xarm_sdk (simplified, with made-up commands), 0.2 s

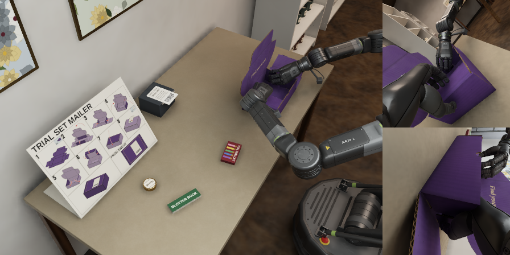R 582 -107 22, 78 -7 -62, 8 100 0, 0, tips 15 35 123, 21 47 124, 5 49 123, -12 49 121, -28 48 109. L 544 103 73, 23 -38 -90, 7 92 -37, 46, tips 15 -17 124, 21 -78 125, 4 -76 125, -13 -77 122, -27 -79 109. Base. Camera 170 1196 1089, 38 -57 -73, -83 -55 0
right.set_servo_cartesian([582.4, -106.8, 21.5, -179.8, 51.4, 175.5])
right.set_gripper_position(0)
right.move_thumb(15.1, 35.3, 123.0)
right.move_index(21.1, 47.2, 124.2)
right.move_middle(4.6, 48.8, 123.3)
right.move_ring(-12.4, 49.2, 121.5)
right.move_little(-28.5, 48.4, 109.1)
left.set_servo_cartesian([543.5, 102.8, 72.9, -157.3, 13.6, -178.6])
left.set_gripper_position(405)
left.move_thumb(15.1, -16.6, 124.1)
left.move_index(21.3, -78.4, 125.4)
left.move_middle(4.1, -76.2, 125.2)
left.move_ring(-12.6, -76.7, 122.0)
left.move_little(-27.3, -79.2, 109.2)
base.move(0.0, 0.0, 0.0)

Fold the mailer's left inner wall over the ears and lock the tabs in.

right.set_servo_cartesian([582.5, -107.7, 18.3, -180.0, 51.8, 175.2])
right.move_thumb(16.2, 59.0, 113.3)
right.move_index(18.7, 30.3, 115.2)
right.move_middle(4.8, 44.1, 120.5)
right.move_ring(-12.2, 46.6, 119.9)
right.move_little(-27.6, 46.9, 108.4)
left.set_servo_cartesian([544.7, 101.1, 60.8, -165.8, 14.1, -178.7])
left.set_gripper_position(391)
left.move_thumb(15.3, -16.8, 124.2)
left.move_index(21.3, -77.3, 125.6)
left.move_middle(4.1, -76.1, 125.3)
left.move_ring(-12.6, -76.6, 122.0)
left.move_little(-27.1, -79.6, 109.0)
base.move(-0.1, 0.0, 0.0)
